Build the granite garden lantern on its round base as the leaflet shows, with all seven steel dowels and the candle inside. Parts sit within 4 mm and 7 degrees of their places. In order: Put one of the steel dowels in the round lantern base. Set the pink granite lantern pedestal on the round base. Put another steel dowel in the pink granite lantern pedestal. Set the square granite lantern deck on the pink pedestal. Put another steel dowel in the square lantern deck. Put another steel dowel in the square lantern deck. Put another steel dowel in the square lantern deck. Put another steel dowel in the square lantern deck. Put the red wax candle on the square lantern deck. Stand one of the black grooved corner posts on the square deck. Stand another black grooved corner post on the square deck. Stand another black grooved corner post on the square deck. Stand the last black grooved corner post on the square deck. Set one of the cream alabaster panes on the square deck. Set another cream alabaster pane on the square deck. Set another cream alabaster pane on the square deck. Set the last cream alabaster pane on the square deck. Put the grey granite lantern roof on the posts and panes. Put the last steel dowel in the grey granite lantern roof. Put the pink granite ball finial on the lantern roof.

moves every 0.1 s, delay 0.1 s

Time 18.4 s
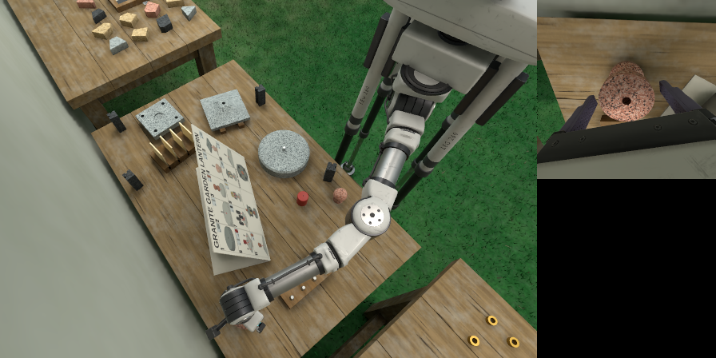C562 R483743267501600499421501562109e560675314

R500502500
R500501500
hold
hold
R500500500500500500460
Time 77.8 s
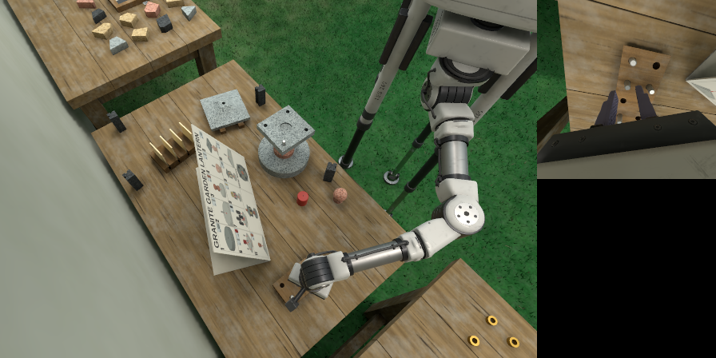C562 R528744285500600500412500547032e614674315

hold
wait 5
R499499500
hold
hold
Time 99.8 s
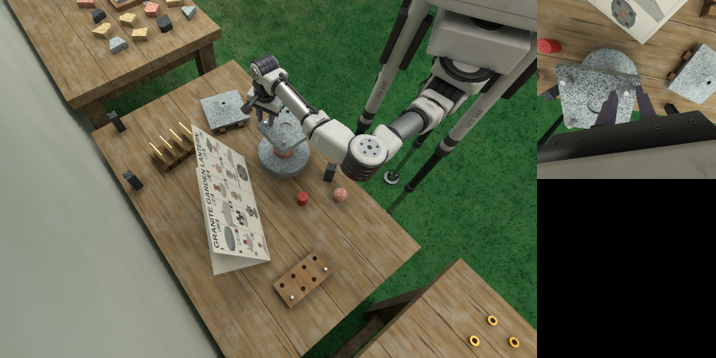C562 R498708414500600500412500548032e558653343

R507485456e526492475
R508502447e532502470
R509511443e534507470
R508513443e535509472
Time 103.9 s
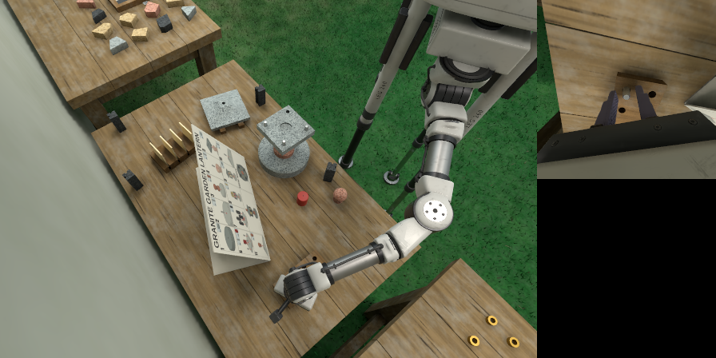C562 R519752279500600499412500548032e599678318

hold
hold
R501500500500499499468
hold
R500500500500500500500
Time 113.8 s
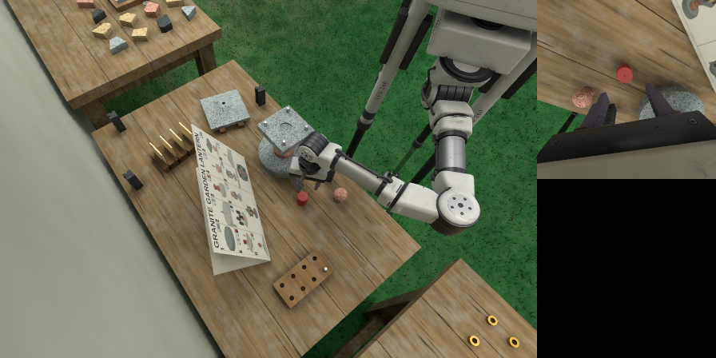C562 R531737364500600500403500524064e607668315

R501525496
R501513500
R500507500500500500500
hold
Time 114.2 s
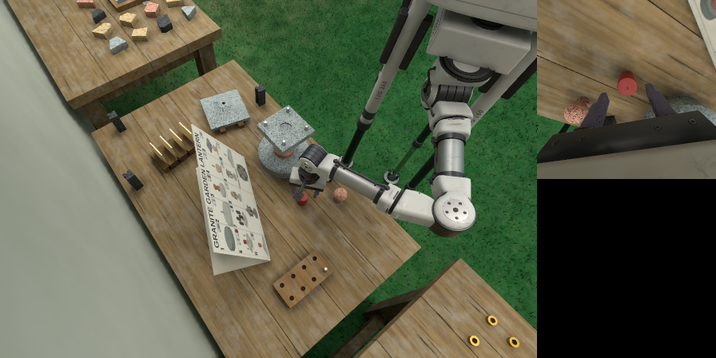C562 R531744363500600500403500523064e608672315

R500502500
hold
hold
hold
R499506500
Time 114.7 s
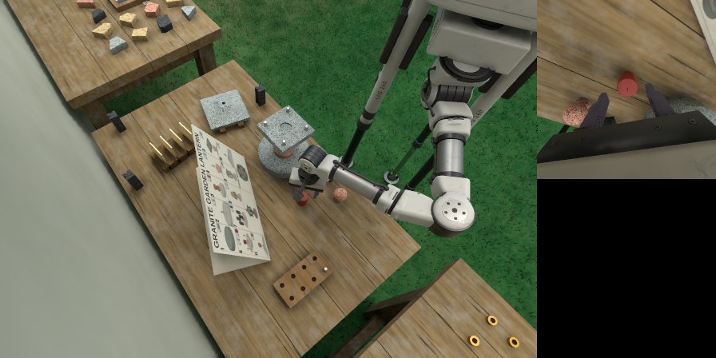C562 R531744363500600500403500523064e608672315

R499513501
R499520501
R499522500500499500500e497509502
R499519500e496506502
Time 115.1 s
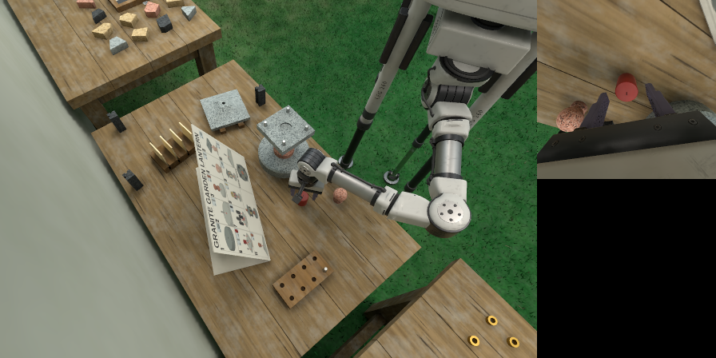C562 R531751363500600500403500523064e607676316

R500513500
R500508500
R500505500
R500503500
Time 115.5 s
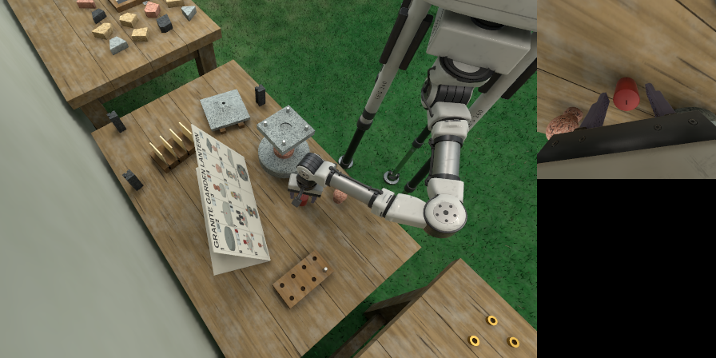C562 R531755363500600500403500523064e607677316

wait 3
R500500500500500500460
R500500500500500500460
R500500500500500500460
hold
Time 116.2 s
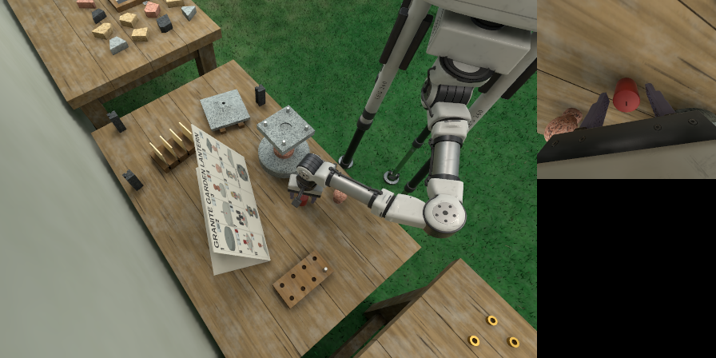C562 R531756363500600500403500523058e607677316

R500500500500500500460
R500500500500500500460
R500500500500500500490
R500500500500500500490
R500495500500500500490
R500485500
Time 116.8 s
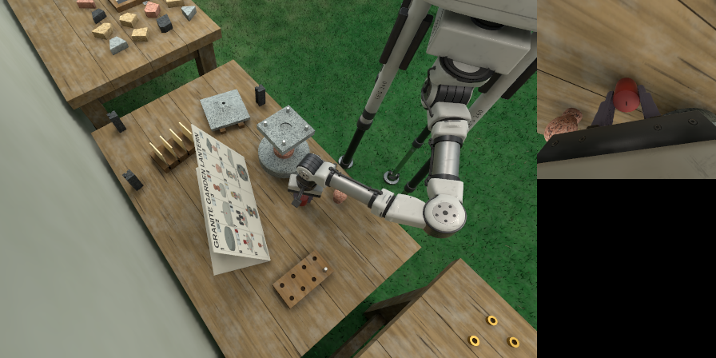C562 R531756363500600500403500523039e607677316

R500471500
R500457500e501477497
R500448500e501473497
R500444500e502470497
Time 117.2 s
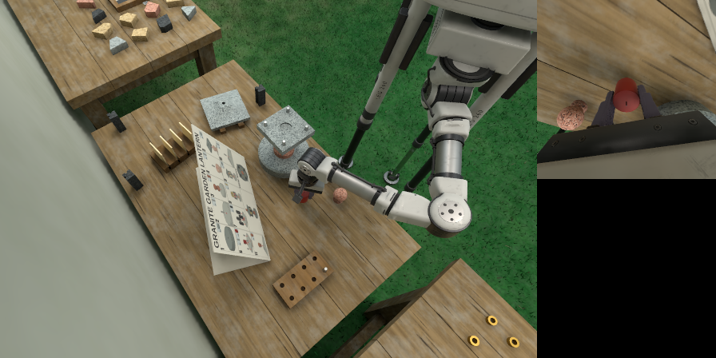C562 R531743363500600500403500523039e608669315

R499443503e498471499
R498443507
R495448518
R491456530
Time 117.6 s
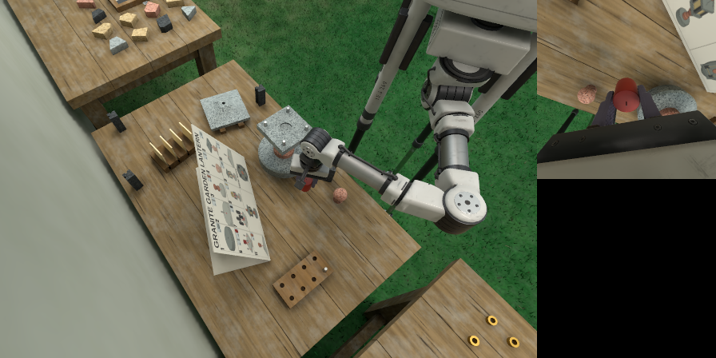C562 R530720365500600500403500522039e606659315

R486465541500501499500e463479511
R484471547e456480516
R484475551e455481519
R484477552
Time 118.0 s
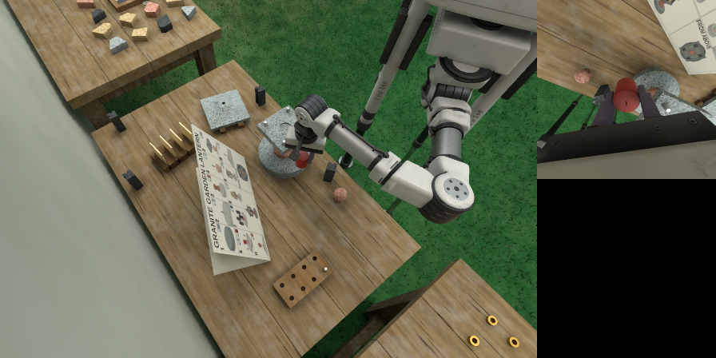C562 R525706381501600499403501523039e589651321

R483477551
R483477551
R484487548
R486504543
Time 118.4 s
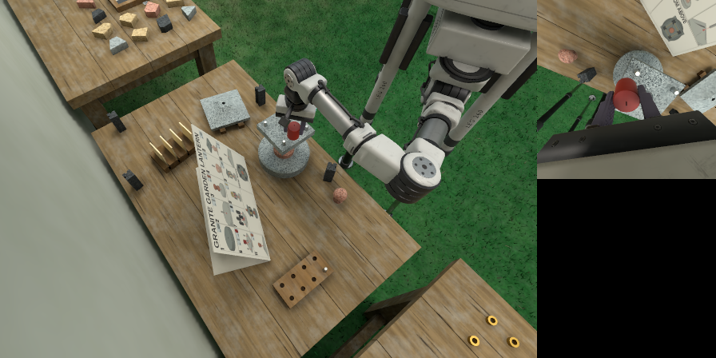C562 R518697402501600499403501523039e572645332

R490517531501500500500
R495521516
R499516505e497504502
R500510500e501500499
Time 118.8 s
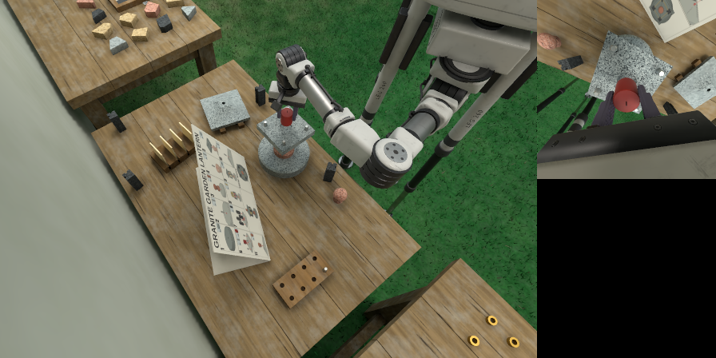C562 R515703412501600500403501523039e565648337

R500504500e501500499
R500503500
hold
hold
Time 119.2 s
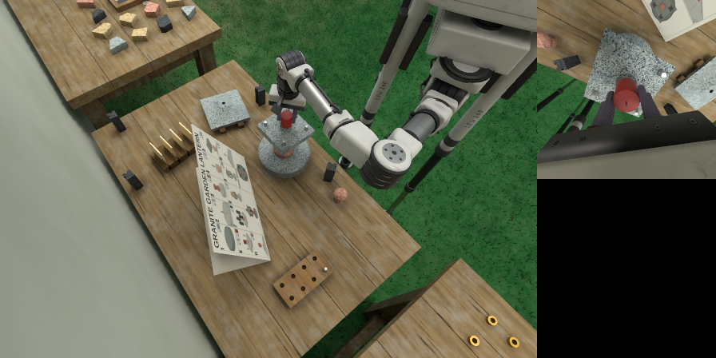C562 R515705413500600500403500523039e565648337

hold
R500501500
R500503500500500501500
R500505499
R500505499
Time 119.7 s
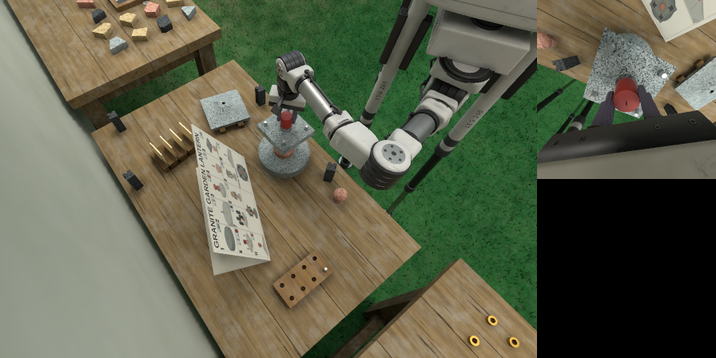C562 R515706412500600500403500523039e565649336

R500505499
R500505500500500501500
R500505500
R500505500
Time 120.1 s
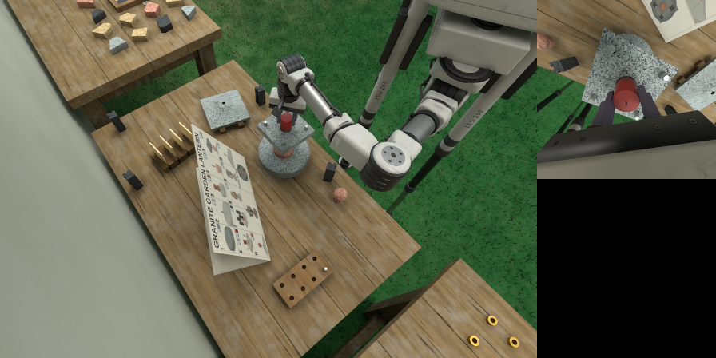C562 R515708412499600500403499523039e566650336

R500505500
R500505500
R500505500
R500505500
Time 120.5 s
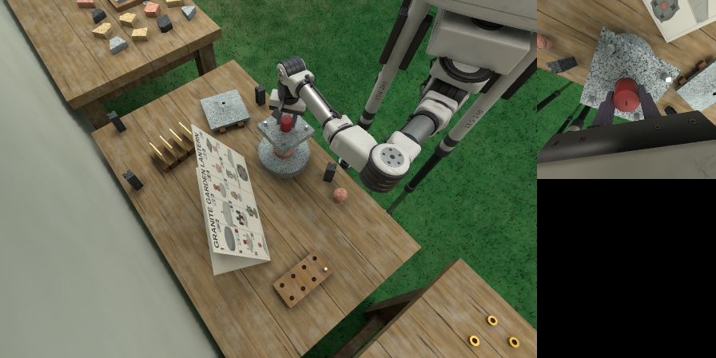C562 R515710412499600500403499523039e566651336

R500504500
hold
hold
R500500500
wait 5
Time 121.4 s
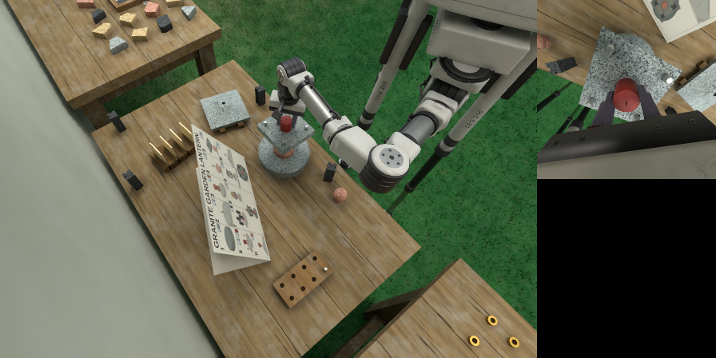C562 R515710412499600500403499523039e566651336

R500500500500500500516
hold
hold
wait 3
R500495500
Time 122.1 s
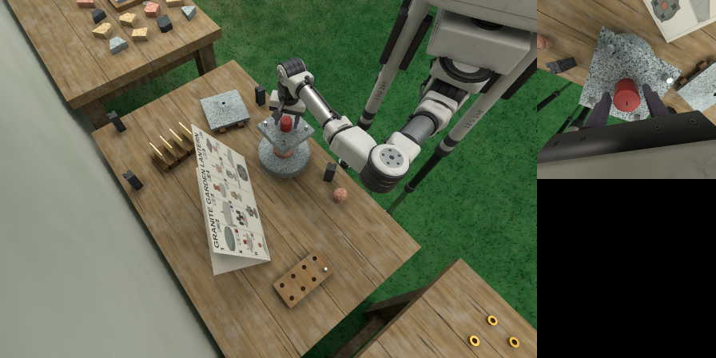C562 R515710412499600500403499523055e566651336

R500485500
R498474506500502500500
R494468517500507500500
R490476531500513500500
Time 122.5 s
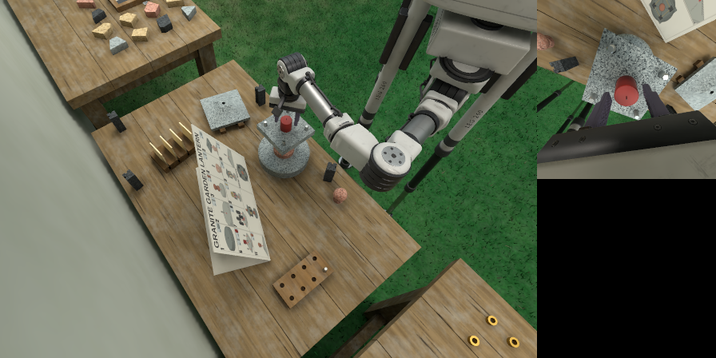C562 R515704414499600500403499525055e564648338

R487493541500517500500
R485509547500520500500e468503536
R485516548500521500500e468506540
R485517548500521500500e471508540
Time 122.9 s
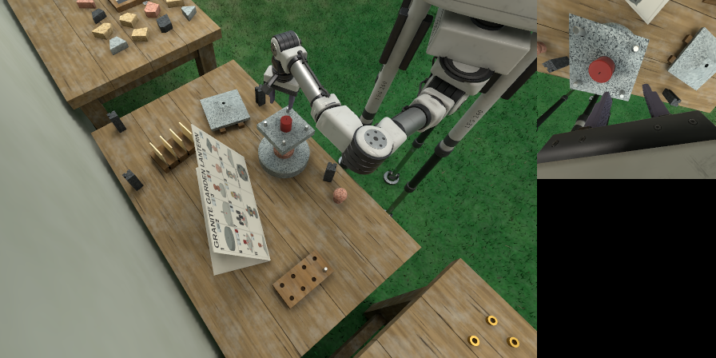C562 R509702430499600500412499547055e552648352

R485518549500520500500e473510542
R484518548500520500500
R484518549500521500500
R485518548500521501500
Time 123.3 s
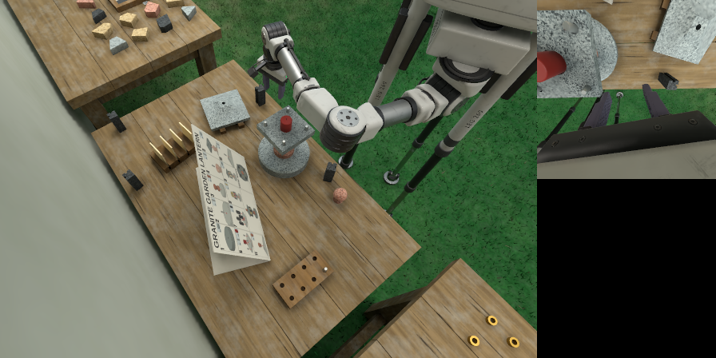C562 R503709449500600500429500570055e541653369

R485517549500521501500
R485519548501520500500e487510546
R484522548501520500500
R486528542501518501500
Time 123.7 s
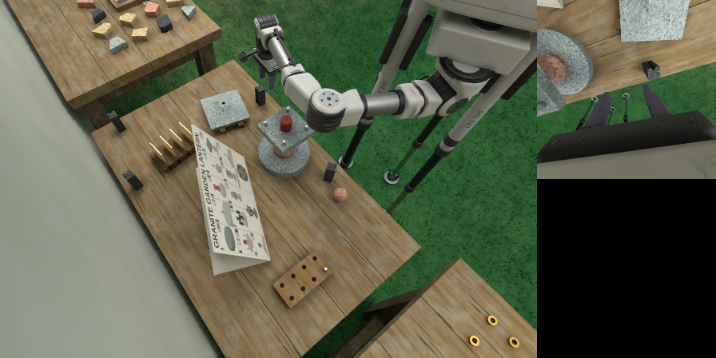C562 R497716469501600500452500588055e535657389

R489537533500514501500
R493537520500508501500
R496530509e500513510
R498519502501501500500
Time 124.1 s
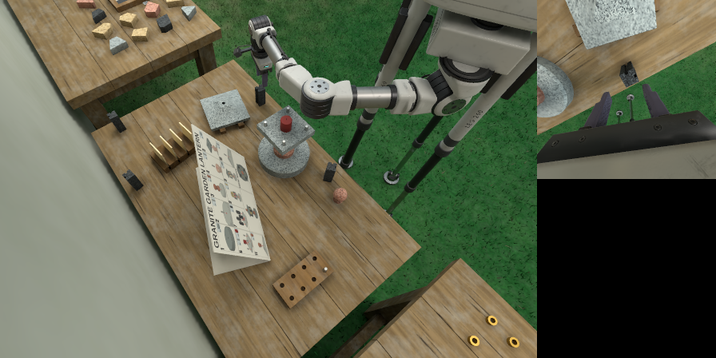C562 R494730481500600499468501595055e534665400

R499510500
R500505500
R500502500
hold
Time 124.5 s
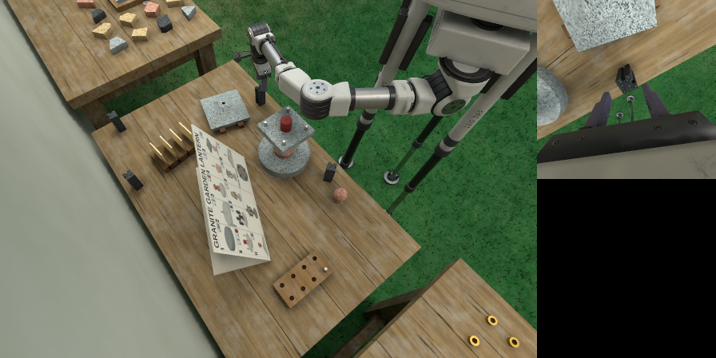C562 R493734481501600500468500595055e534666400

R500501500
hold
hold
hold
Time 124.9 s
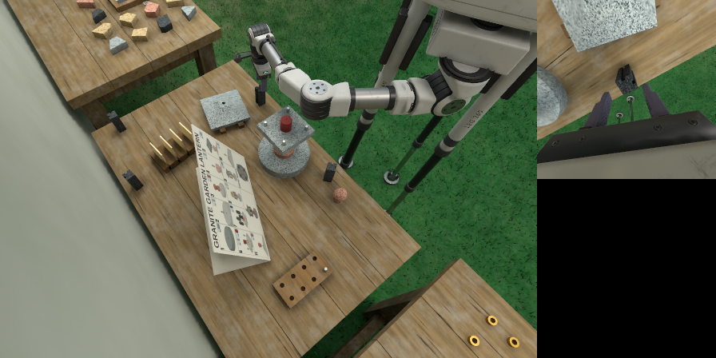C562 R493734481501600500468500595055e534666400

R499502500499496501497
R498504500499491501500
R498507500499486501500
R497509500500485500500
R497515500500487500500
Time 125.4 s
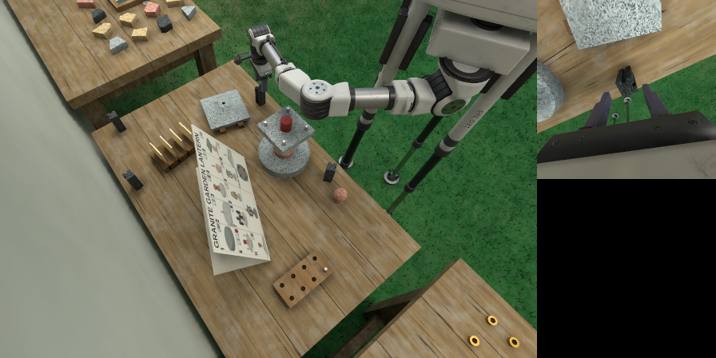C562 R493736481499600499456501590052e534668401

R497520500500490500500e500508505
R499521500
R500516500500498501500
R500510500
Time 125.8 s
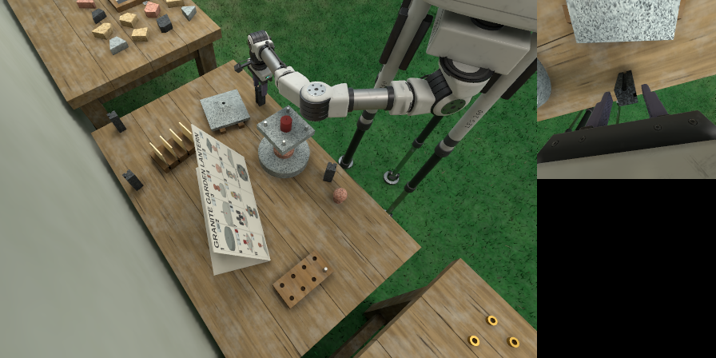C562 R492743481500600499446501584052e535671402

R500505500
R499503500
hold
R500501500
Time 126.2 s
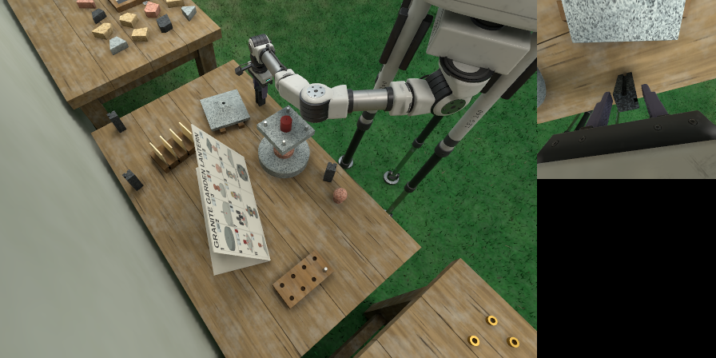C562 R492745481499600499445500584052e535672402

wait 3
R500500500500500500460
R500500500500500500460
R500500500500500500460
hold
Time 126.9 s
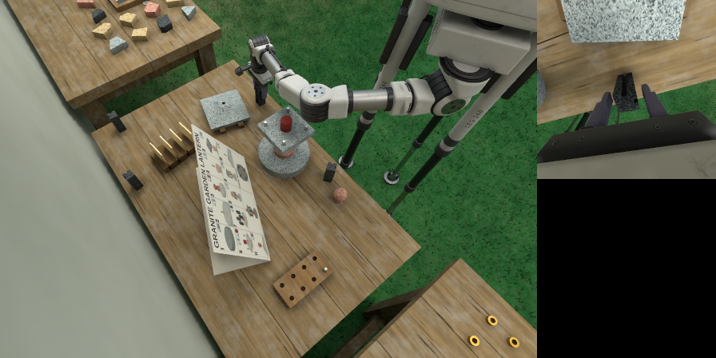C562 R492746481499600499445500584044e535672402

R500500500500500500460
R500500500500500499468
hold
hold
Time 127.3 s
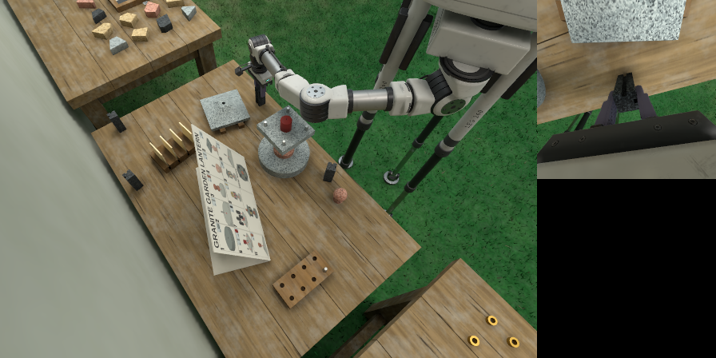C562 R492746481500600499445500584032e535672402

R500495500
R501486499
R502472497
R504460492e499477487
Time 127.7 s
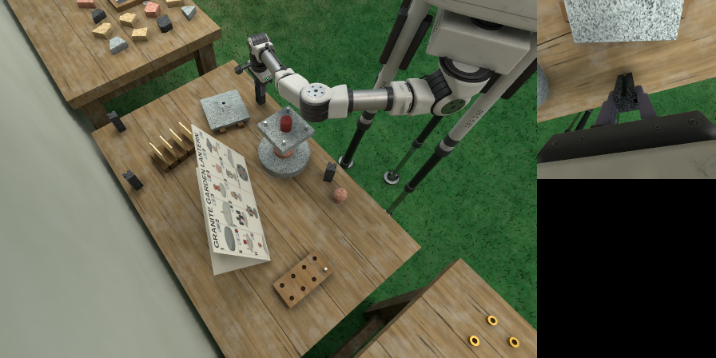C562 R492741480500600499445501584032e535670401

R508454484
R513454476500499500500
R518458469
R520460465e507476461
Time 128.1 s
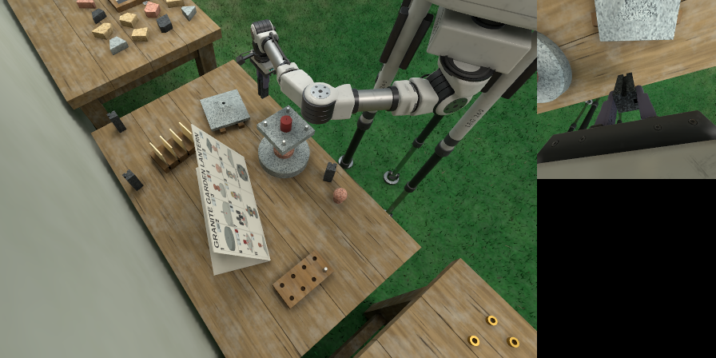C562 R497723472499600500445500583032e535661389

R521462463499499500500
R522462463
R522461463500499499500
R522462463500499499500
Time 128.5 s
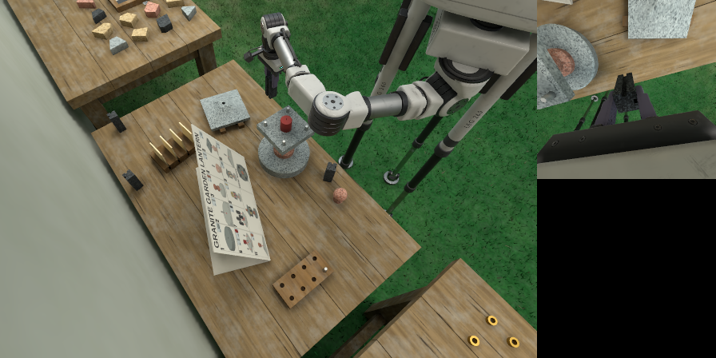C562 R505708457499600499444500583032e540652373

R521463463e518480464
R521463463500499500500e520480465
R522464462500498499500e522482465
R523467460e525486463
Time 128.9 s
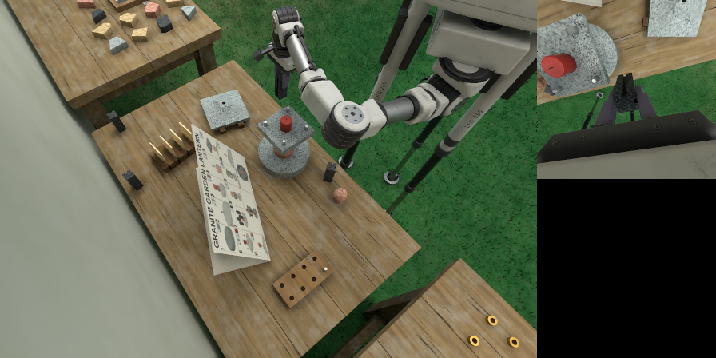C562 R514693443499600500442500582032e548645359

R524471458e528487463
R525474456500499500500
R526479455
R527483453500498500500e541489462
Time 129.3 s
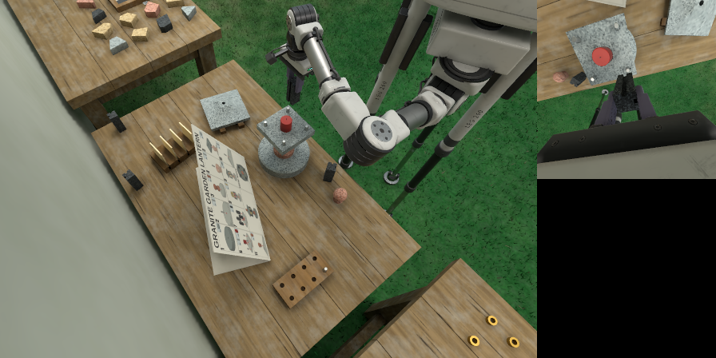C562 R523683425499600500441499581032e560641344

R525496457e543487465
R521512464500499499500e537496471
R514523476
R507523487
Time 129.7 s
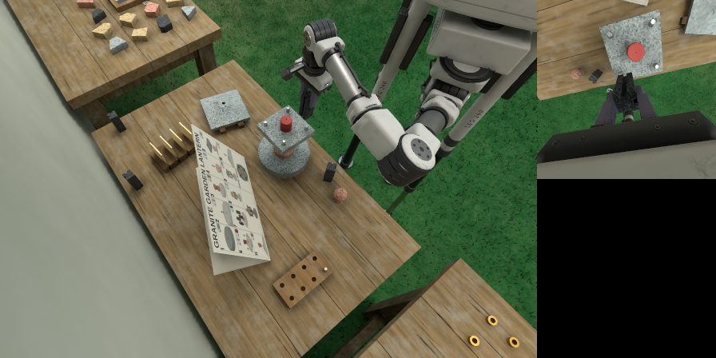C562 R532686411499600500440500580032e574640332

R502516496
R500508499
R500504500
R500502500
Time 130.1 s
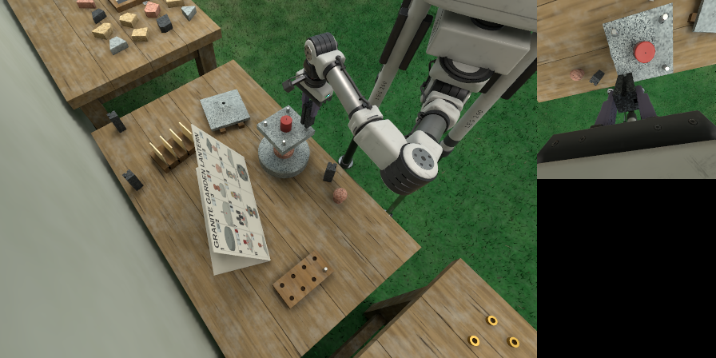C562 R532690410500600500440500580032e575643330

hold
hold
R500500500
R501502500500499500500
R501504500
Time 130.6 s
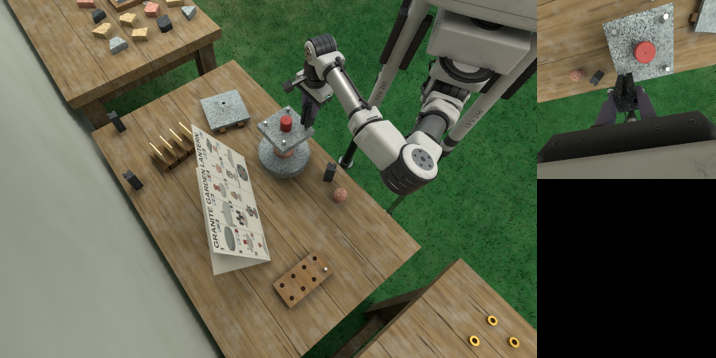C562 R532691410500600500440500580032e575643330

R501504500
R501504500
R501505500
R500505500
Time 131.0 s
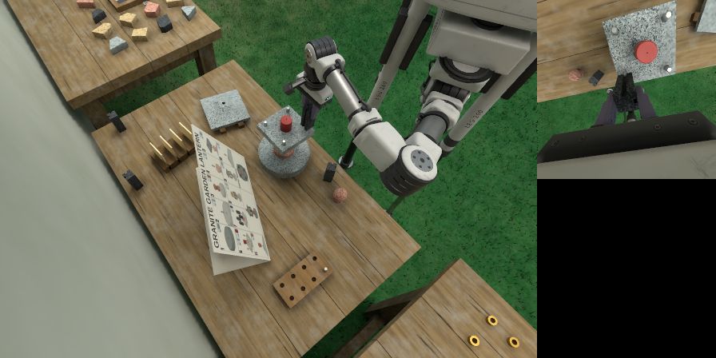C562 R533693410500600500439500579032e575644330

R500505500
R500505500500500501500
R500505500
R500505500
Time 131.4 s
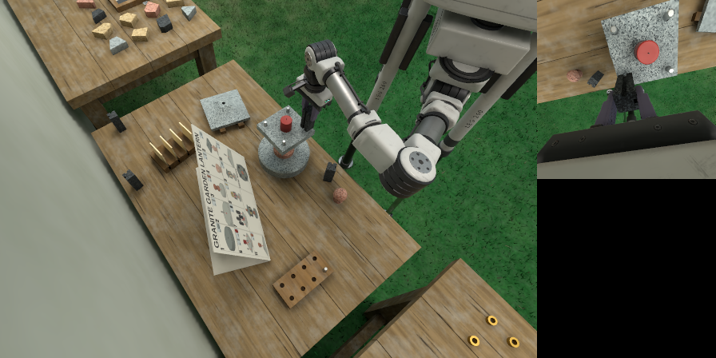C562 R533696410499600500439499579032e575645330

R500505500
R500505500
R500505500
R500505500
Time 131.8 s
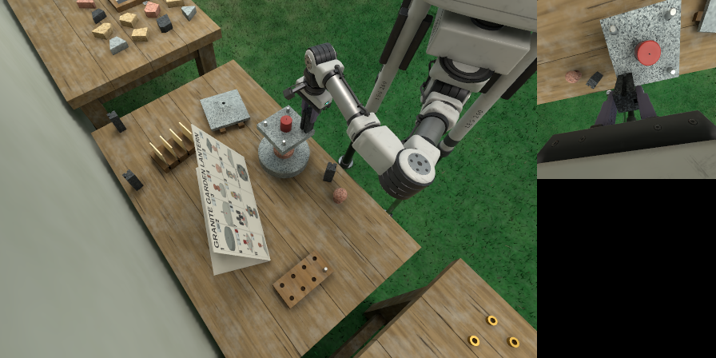C562 R533698410499600500439499579032e575646329

R500505500
R500504500
R500499500
hold
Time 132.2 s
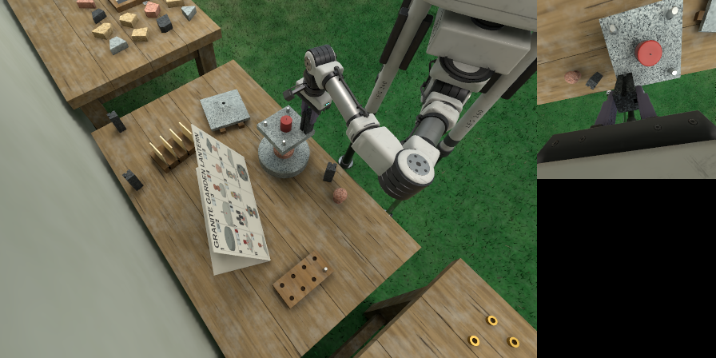C562 R533699410499600500439500579032e575647329

hold
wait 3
R500500500500500500520
hold
hold
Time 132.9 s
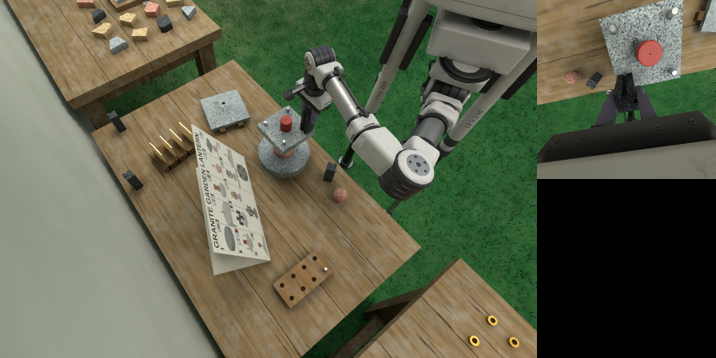C562 R533699410499600500439499579032e575647329

hold
hold
hold
R500498500
R500490500
